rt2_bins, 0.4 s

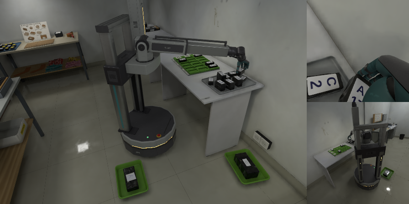R 838 289 815, -1 0 -100, 44 90 -1, 87, tips 15 -4 122, 21 98 121, 4 97 123, -12 97 119, -28 93 103. Base. Camera 700 -1399 1587, -33 75 -57, 93 35 -8

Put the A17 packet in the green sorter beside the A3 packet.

0 63 191 133 128 127 109 58 128 128 128 128 128 128 128 128 128 128 128 128 128 128 128 128 128 128
